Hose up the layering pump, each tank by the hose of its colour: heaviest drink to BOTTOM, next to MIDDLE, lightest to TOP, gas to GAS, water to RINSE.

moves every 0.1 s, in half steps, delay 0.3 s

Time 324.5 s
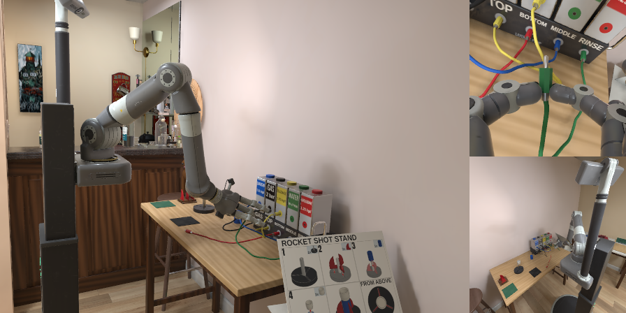C509 R523617606576555535555474421008t500481659i530595676m500512661r470594676e447483577

R586500530509528515500
R582512541511500519500
R575524543509484523500
R570536541504480528500
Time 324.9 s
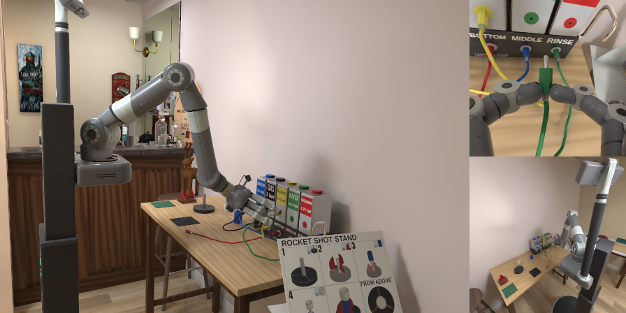C509 R538615608580558514531479407008t500481659i530595676m500512661r470594676e449482587

R556538532498484528500
R541536521493492522500
R521522511493496514500
R506508506
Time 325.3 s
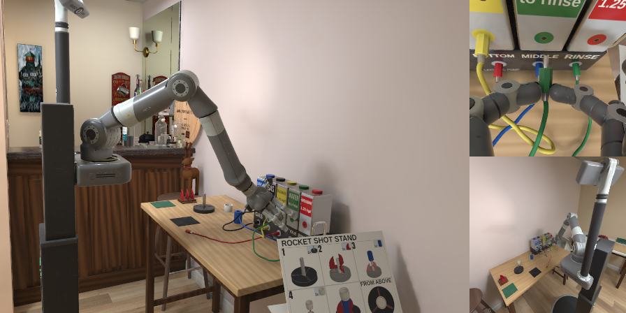C509 R555623618564573524544491411008t500481659i530595676m500512661r470594676e455493584

hold
Rt500516490i500497501m500475483r500498501
Rt500513493i500495502m500479487r500494502
Rt500510495m500484491r500496502
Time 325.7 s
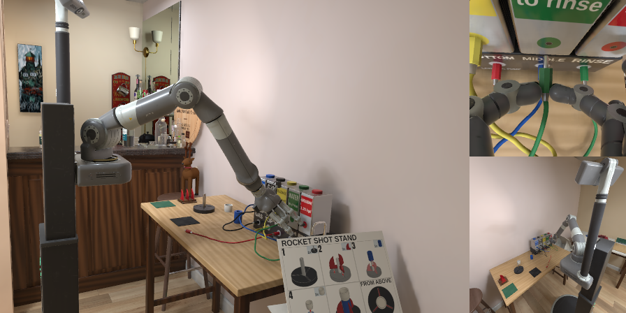C509 R557626619559577523546491412008t500481659i530595676m500512661r470594676e457496585

Ri500499500r500499500
Rt500510494i500502499r500502499
hold
R506500502500502502500i500503499r500503499
R518498505498504506500
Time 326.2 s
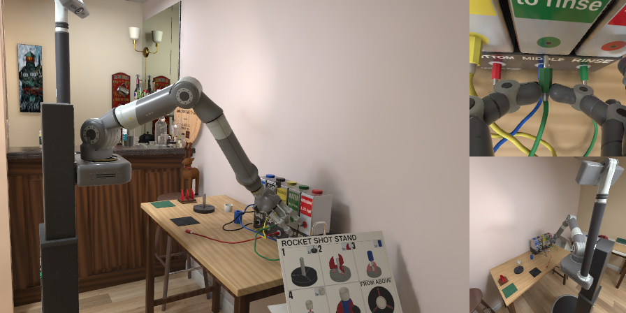C509 R557626619559577523546491412008t500481659i530591678m500512661r470591678e457496585

R523498510495504508500
R519498511t500512493m500481488r500501500
R512494507498502502500
R506490500498504504500t500510494m500484490r500499500
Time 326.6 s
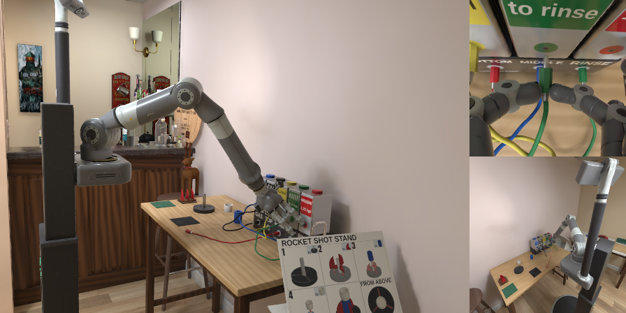C509 R560626620557579521545491411008t500481659i530594677m500512661r470594676e458497587

R506488502498506504500t500511494m500483490r500499500
R508486503498506504500t500513492m500480487
R510486503t500515491m500477485r500501500
R510490501503502492500t500517490m500475483
